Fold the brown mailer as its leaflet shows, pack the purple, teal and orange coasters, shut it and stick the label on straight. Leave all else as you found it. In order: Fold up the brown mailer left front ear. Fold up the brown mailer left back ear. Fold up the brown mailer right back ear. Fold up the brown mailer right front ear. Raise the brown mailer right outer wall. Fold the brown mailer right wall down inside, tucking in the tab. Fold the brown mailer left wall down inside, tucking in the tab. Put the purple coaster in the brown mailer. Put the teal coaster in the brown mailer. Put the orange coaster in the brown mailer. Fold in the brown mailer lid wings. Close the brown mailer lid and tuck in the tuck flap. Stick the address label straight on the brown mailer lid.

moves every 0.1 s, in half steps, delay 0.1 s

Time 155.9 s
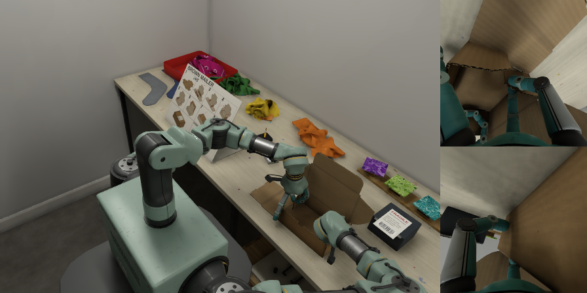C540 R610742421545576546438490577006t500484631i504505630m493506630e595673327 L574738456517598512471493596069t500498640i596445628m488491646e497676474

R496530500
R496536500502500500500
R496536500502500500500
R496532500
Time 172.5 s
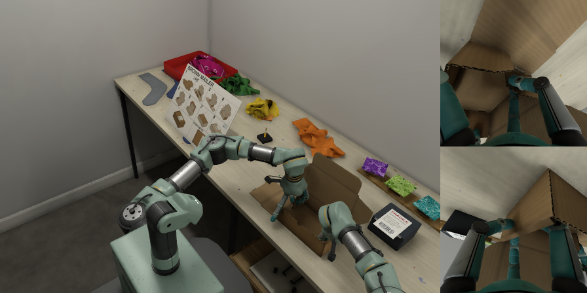C540 R604735415535586538437492577020t500493643i520512643m481513644e589677322 L574739456517598512472493596075t500498640i604441620m486493645e497692473

Rt500493503i506506498m485504504
Rt500489505i506506498m482505504
Rt500490506i507504498m491504502
Ri506501498m503500500
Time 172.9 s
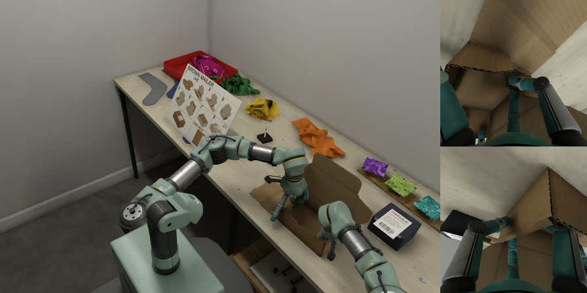C540 R604736416535586538437492577036t500486645i522516640m468516648e590677322 L574739456517598512472493596075t500498640i604441620m486493645e497692473

Rt500501500i505497499m509498498
Rt500505498i503493501
R496500498502500498500t500506498i499489503
R498492494502502496500t500504499i498487502m502499500
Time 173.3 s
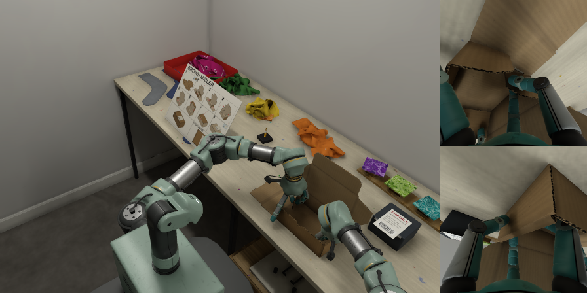C540 R604736416535586537437492577036t500483648i525515639m472516647e590677323 L574739456517598512472493596075t500498640i604441620m486493646e497692473

R500484492504504496500t500504499i497489502
R500480492504506494500t500505498i494493501m501500500
R500478494504508494500t500503499i492498499
R498480494502510494500t500500499i491502496
